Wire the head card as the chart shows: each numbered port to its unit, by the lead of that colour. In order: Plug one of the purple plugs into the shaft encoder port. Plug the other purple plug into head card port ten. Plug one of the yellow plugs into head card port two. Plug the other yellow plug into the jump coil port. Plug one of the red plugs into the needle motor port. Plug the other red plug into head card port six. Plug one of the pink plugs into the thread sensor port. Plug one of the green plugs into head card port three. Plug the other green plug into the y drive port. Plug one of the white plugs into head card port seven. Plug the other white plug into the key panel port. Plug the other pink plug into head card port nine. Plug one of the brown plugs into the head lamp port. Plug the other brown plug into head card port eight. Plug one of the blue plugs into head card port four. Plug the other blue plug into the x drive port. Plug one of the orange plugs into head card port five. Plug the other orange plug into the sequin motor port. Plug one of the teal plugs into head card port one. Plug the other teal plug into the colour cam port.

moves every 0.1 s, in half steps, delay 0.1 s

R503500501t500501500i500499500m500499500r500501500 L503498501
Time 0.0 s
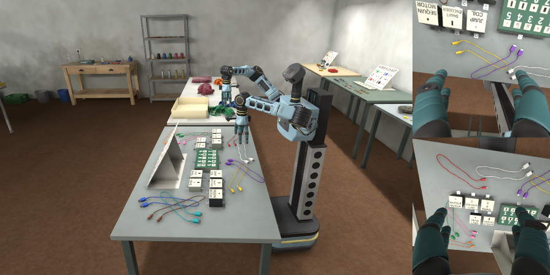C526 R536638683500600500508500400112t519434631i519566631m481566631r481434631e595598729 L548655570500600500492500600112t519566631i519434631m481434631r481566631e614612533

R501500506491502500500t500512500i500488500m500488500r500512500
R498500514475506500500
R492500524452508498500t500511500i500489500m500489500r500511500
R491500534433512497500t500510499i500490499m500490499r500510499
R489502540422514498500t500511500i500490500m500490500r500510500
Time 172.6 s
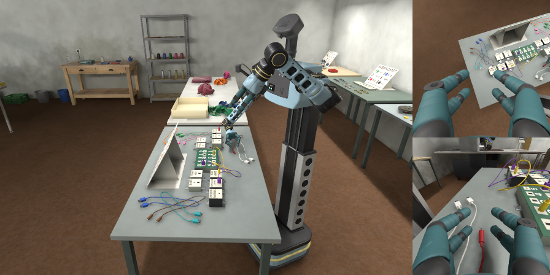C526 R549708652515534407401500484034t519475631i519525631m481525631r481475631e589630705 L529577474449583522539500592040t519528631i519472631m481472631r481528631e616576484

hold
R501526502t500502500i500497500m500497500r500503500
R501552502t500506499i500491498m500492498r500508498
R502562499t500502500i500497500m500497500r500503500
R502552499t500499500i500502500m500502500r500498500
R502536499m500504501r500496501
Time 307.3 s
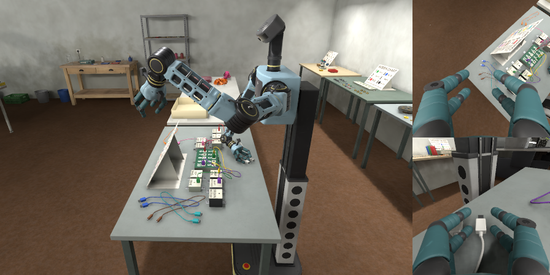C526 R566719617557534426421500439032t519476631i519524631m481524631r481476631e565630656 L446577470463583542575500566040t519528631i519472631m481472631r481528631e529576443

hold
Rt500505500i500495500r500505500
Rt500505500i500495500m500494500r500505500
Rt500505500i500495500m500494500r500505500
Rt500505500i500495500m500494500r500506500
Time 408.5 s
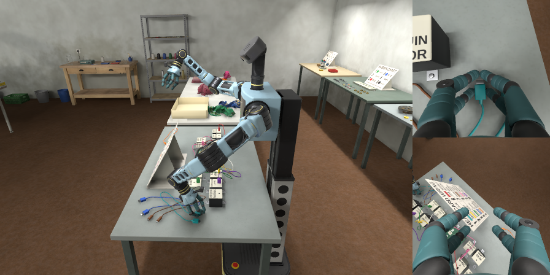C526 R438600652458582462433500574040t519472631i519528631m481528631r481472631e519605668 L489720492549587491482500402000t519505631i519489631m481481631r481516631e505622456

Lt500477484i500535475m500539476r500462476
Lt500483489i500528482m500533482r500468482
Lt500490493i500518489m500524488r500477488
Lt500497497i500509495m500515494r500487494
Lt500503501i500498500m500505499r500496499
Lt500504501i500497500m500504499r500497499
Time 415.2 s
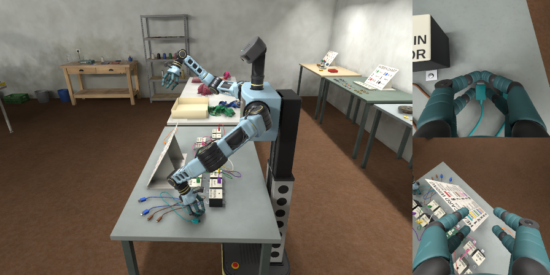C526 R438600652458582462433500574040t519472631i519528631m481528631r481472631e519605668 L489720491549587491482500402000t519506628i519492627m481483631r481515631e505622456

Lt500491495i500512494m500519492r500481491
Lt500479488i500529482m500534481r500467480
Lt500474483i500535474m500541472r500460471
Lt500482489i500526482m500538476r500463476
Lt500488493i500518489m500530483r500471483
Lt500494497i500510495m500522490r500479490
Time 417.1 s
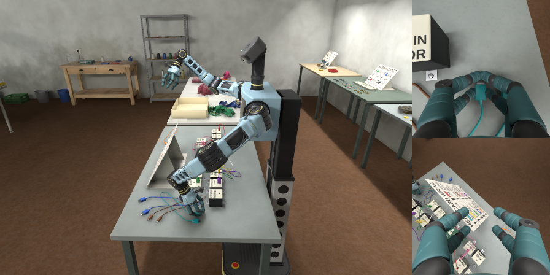C526 R438600652458582462433500574040t519472631i519528631m481528631r481472631e519605668 L489720491549587491482500402000t519505627i519494626m481484630r481514630e505622456

L502496499m500504499
L502488499t500491496i500513494m500520492r500481492
L504468498t500479487i500530481m500534480r500466480
L501448497500502500500t500475483i500536474m500541472r500460472
L488424499500512500500t500482488i500526481m500537476r500463475
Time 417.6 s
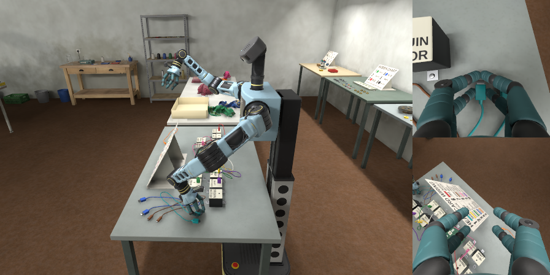C526 R438600652458582462433500574040t519472631i519528631m481528631r481472631e519605668 L489718491549587491482500402000t519504627i519494626m481484630r481514630e505621455

L471414501500528500500t500488493i500518489m500530484r500471483
L449426502500550500500t500495497i500509495m500521490r500479490
L429448503499568498500t500501501i500501500m500512496r500488496
L416466503499580498500t500506503i500492503m500503499r500497499
L411474506499584498500t500506503i500492503
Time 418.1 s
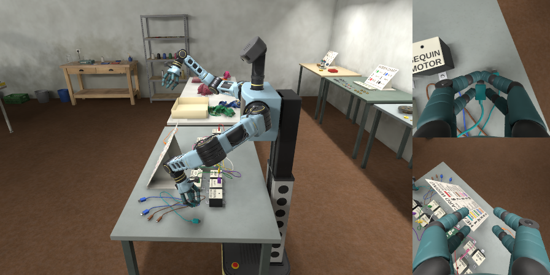C526 R438600652458582462433500574040t519472631i519528631m481528631r481472631e519605668 L482704491545587481460500408000t519505627i519494626m481484630r481514631e503615456

L411476506498586501500t500504502m500504499
L410476504498586501500t500491495i500512494m500520492r500481491
L410478504499588503500t500479488i500529482m500534481r500466480
L408478505499588503500t500475483i500535474m500541472r500460471
L408480510499588503500t500482488i500526481m500537475r500463475e478480543
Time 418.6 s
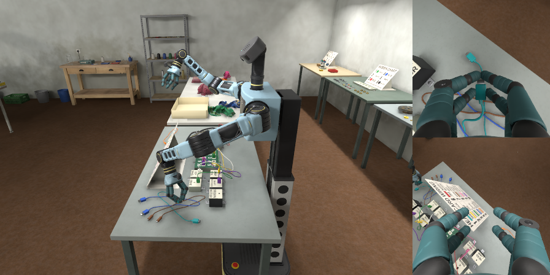C526 R438600652458582462433500574040t519472631i519528631m481528631r481472631e519605668 L463699491527587458416500446000t519504627i519494626m481484631r481514630e495613467

L409484512498588501500t500488493i500518489m500530483r500470483
L414492516498586501500t500494497i500509495m500522490r500479490
L419502522499586503500t500501501i500501500m500512495r500488495
L422512527501586502500t500506503i500491504m500503499r500497499
L425518530501588502500t500506503
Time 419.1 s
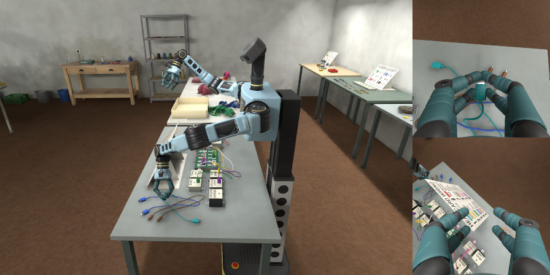C526 R438600652458582462433500574040t519472631i519528631m481528631r481472631e519605668 L444697494499587450400501504000t519505627i519493626m481484631r481514631e492610475

L426520532501588502500t500504502r500496499
L428520535501588502500t500491496i500513494m500520492r500480492
L428520535501588502500t500479487i500530481m500534480r500466479
L428520535501588502500t500474483i500536473m500541472r500460471
L428520535501588502500t500482488i500526481m500537476r500463475
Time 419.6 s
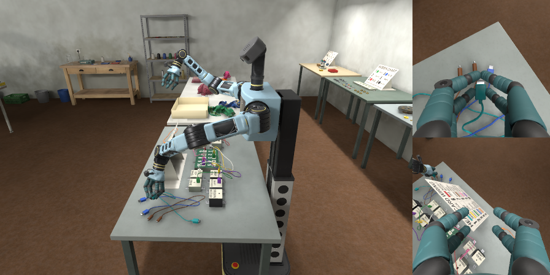C526 R438600652458582462433500574040t519472631i519528631m481528631r481472631e519605668 L428700501471587460420501560000t519504627i519494626m481484631r481514631e491611478

L430524534501586502500t500489494i500518489m500530484r500471484
L437546526502574504500t500495497i500509495m500522490r500479490
L447570519502558504500t500501501i500501500m500512496r500488496
L462582509502536504500t500506503i500492503m500504499r500497499
L476576501t500506503i500492503m500504499
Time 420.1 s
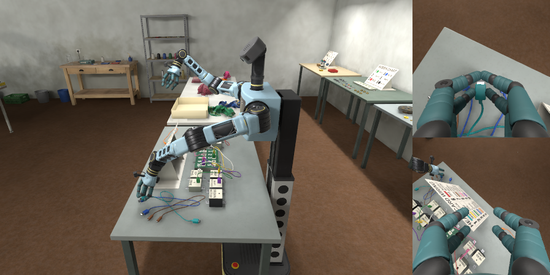C526 R438600652458582462433500574040t519472631i519528631m481528631r481472631e519605668 L413708508454587481463501593000t519505627i519494626m481484631r481514631e491617482

L488554499t500504502
L497532499t500491496i500511495m500519492r500481492
L502516499t500479488i500528483m500533481r500467480
L504506498t500475483i500535474m500541472r500460471
Lt500482488i500526481m500537476r500463475
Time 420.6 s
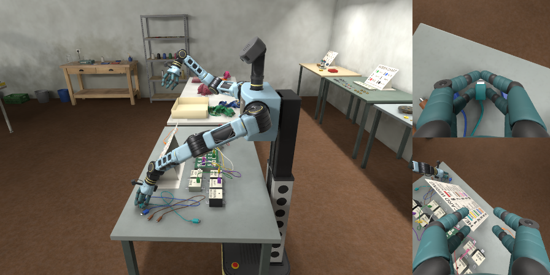C526 R438600652458582462433500574040t519472631i519528631m481528631r481472631e519605668 L410719508452587485470500596000t519504627i519493626m481484631r481514631e493626490

Lt500489493i500518489m500530483r500471483
Lt500495497i500509495m500521490r500480490
Lt500501501i500500501m500512496r500489496
Lt500506503i500492504m500503499r500497499
Lt500506503
L505496497t500504502
Lt500491496i500512494m500519492r500481492
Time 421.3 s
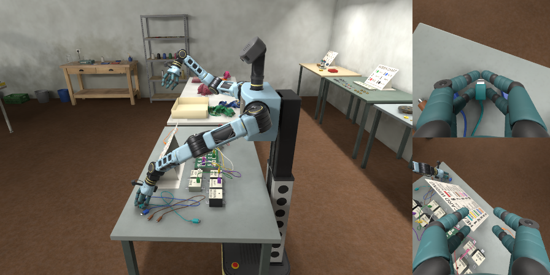C526 R438600652458582462433500574040t519472631i519528631m481528631r481472631e519605668 L410719508452586485470500596004t519509629i519489628m481483631r481515631e493627490

L505496497t500479488i500528482m500534481r500467481
Lt500475483i500535474m500541472r500460472
Lt500483489i500525482m500537477r500464476
Lt500489494i500517490m500529485r500471484
Lt500495498i500509496m500520491r500480491
Lt500502501i500499501m500511496r500489496
Lt500506503i500492503m500503499r500497499
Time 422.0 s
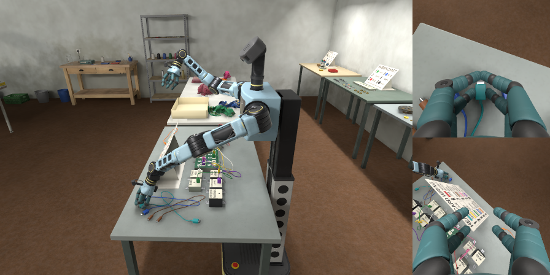C526 R438600652458582462433500574040t519472631i519528631m481528631r481472631e519605668 L410719508452586485470500596000t519504627i519494626m481484631r481514631e493626489

hold
Lt500508502i500490503m500501499r500499499
Lt500515502i500486503m500496500r500506500
Lt500520501i500483502m500491500r500511500
Lt500517500i500486501m500490500r500512500
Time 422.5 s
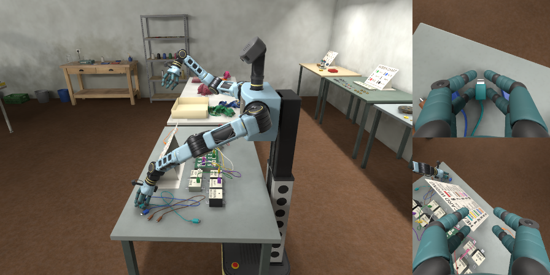C526 R438600652458582462433500574040t519472631i519528631m481528631r481472631e519605668 L410719508452586485470500596015t519515631i519483630m481482631r481516631e493626489

Lt500509500
Li500497500
Lt500499500
hold
Li500501500
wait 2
